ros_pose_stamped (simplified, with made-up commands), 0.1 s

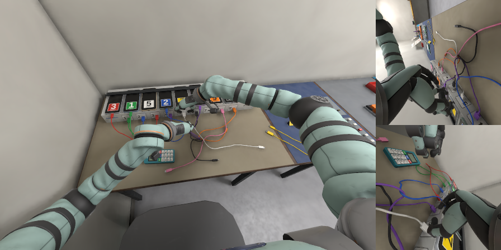R 566 -68 847, 23 7 -97, 3 100 8, 14, tips 14 21 90, 14 58 92, 6 37 62. L 463 -41 892, 75 0 -66, 1 100 0, 11, tips 15 -22 90, 15 -56 91, 5 -37 63. Base. Head -9 46. Camera 152 -12 1331, 57 -10 -82, -15 -99 2
right_pose: {position: {x: 0.5660, y: -0.0683, z: 0.8472}, orientation: {x: 0.021, y: 0.993, z: 0.035, w: 0.114}}
right_gripper: {position: 0.0141}
right_thumb: {thumb_x: 0.0140, thumb_y: 0.0208, thumb_z: 0.0902}
right_index: {index_x: 0.0143, index_y: 0.0580, index_z: 0.0916}
right_middle: {middle_x: 0.0056, middle_y: 0.0369, middle_z: 0.0621}
left_pose: {position: {x: 0.4631, y: -0.0411, z: 0.8920}, orientation: {x: 0.004, y: 0.910, z: 0.001, w: 0.414}}
left_gripper: {position: 0.0115}
left_thumb: {thumb_x: 0.0145, thumb_y: -0.0225, thumb_z: 0.0902}
left_index: {index_x: 0.0146, index_y: -0.0564, index_z: 0.0911}
left_middle: {middle_x: 0.0054, middle_y: -0.0367, middle_z: 0.0627}
base: {forward: 0.0000, left: 0.0000, turn_left: 0.000}
head: {pan: -0.149, tilt: 0.798}

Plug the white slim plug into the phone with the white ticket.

right_pose: {position: {x: 0.5488, y: -0.0681, z: 0.8686}, orientation: {x: 0.020, y: 0.993, z: 0.036, w: 0.110}}
right_gripper: {position: 0.0143}
right_thumb: {thumb_x: 0.0146, thumb_y: 0.0203, thumb_z: 0.0900}
right_index: {index_x: 0.0147, index_y: 0.0584, index_z: 0.0913}
right_middle: {middle_x: 0.0056, middle_y: 0.0370, middle_z: 0.0624}
left_pose: {position: {x: 0.4551, y: -0.0392, z: 0.8946}, orientation: {x: 0.004, y: 0.911, z: 0.002, w: 0.412}}
left_gripper: {position: 0.0119}
left_thumb: {thumb_x: 0.0141, thumb_y: -0.0226, thumb_z: 0.0904}
left_index: {index_x: 0.0146, index_y: -0.0565, index_z: 0.0912}
left_middle: {middle_x: 0.0054, middle_y: -0.0364, middle_z: 0.0632}
